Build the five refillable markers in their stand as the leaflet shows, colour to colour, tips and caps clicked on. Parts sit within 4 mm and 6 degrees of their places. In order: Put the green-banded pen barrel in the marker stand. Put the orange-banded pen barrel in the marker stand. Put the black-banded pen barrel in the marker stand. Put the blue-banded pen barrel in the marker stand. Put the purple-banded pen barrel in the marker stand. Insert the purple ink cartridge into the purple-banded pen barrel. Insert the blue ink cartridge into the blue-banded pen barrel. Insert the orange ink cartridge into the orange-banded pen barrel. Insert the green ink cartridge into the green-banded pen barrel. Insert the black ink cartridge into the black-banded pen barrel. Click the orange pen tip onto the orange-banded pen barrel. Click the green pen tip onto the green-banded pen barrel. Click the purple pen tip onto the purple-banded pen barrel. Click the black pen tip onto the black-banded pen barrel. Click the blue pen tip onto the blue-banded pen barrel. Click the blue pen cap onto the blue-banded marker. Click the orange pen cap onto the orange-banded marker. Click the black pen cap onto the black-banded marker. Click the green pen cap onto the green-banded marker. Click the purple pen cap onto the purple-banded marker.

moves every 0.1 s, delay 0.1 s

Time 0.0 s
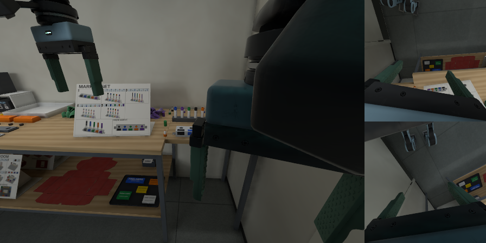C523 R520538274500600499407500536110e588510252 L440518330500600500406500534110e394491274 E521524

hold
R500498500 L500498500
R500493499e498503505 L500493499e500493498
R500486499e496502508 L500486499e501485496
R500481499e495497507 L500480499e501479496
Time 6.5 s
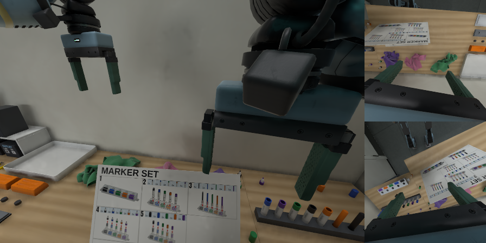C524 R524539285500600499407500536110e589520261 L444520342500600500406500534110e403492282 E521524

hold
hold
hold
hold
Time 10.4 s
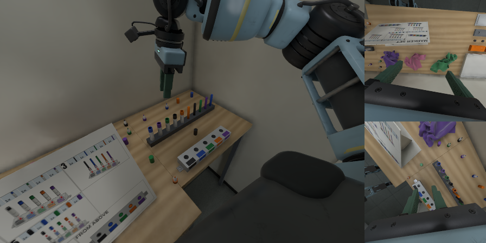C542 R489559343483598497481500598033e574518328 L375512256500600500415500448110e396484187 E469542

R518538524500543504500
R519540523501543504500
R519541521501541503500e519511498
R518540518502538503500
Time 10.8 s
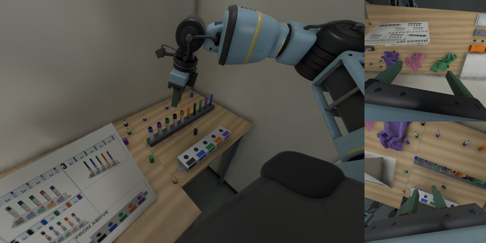C542 R497576354480597510543500590033e583524328 L375512256500600500415500448110e396484187 E469542

R515532513502531502500
R511523508501522502500
R506512505501511501500
hold
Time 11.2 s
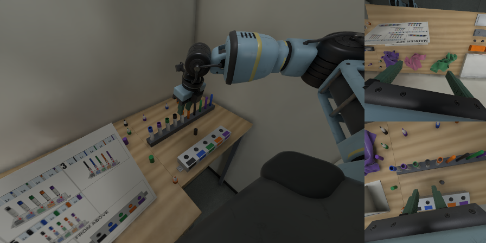C542 R503588359483597519575500566033e586528328 L375512256500600500415500448110e396484187 E469542

R500500500500501500500
hold
hold
R492501504
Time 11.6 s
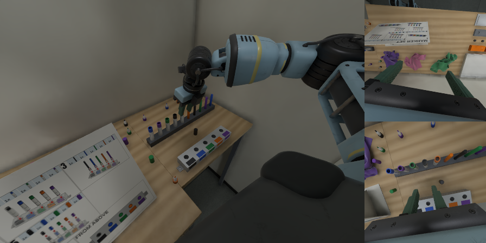C542 R503588359483597520576500565033e586528328 L375512256500600500415500448110e396484187 E469542

R483503509
R473511513
R467519517
R466524518e460507508
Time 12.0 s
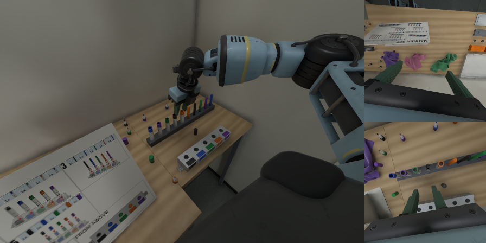C542 R495592363483597519576500565033e575529331 L375512256500600500415500448110e396484187 E469542

R469524517
R478521511
R488518506
R495509503
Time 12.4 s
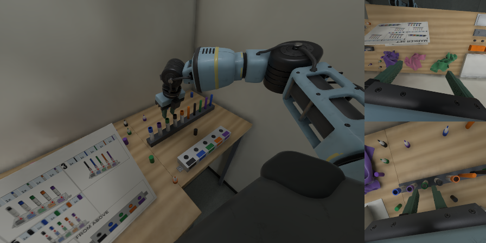C542 R483602369484597519576500565033e563533333 L374512256500600500415500448110e396484187 E469542

hold
R500500500
hold
R500502501
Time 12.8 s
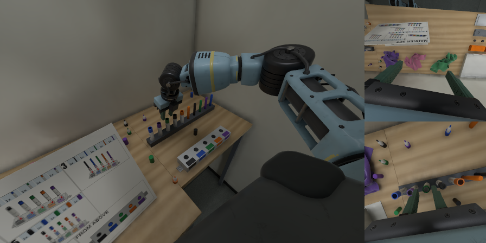C542 R482603369483597520576500565033e563534333 L374512256500600500415500448110e396484187 E469542

R500510502
R500519502
R500522502
R500519501
